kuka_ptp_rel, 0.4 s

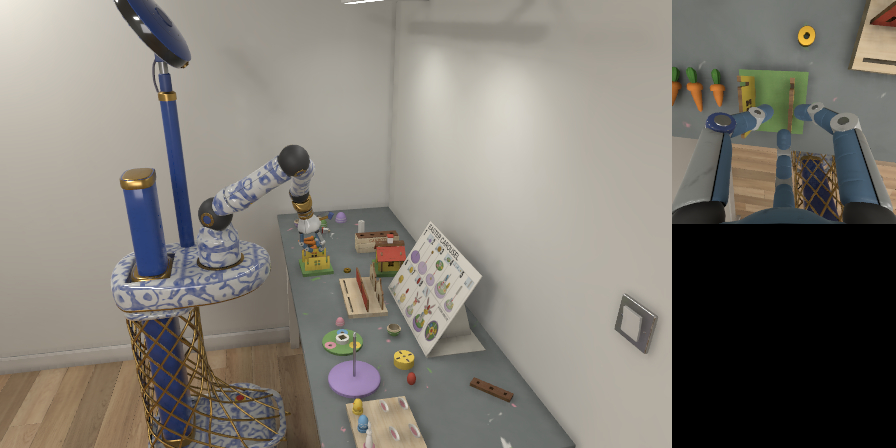R joints 30 52 68 132 -91 46 -140, 422 177 111, 25 11 -96, -45 -87 -21, 29, tips 0 -23 147, 20 11 146, -19 11 147. Torso joints 592. Base. Camera 147 -1571 953, 18 90 -39, 98 -20 -1

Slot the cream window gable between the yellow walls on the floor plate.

PTP_REL {A1 -0.44, A2 0.71, A3 1.23, A4 -1.61, A5 3.29, A6 0.57, A7 13.32}
GRIP(29.7)
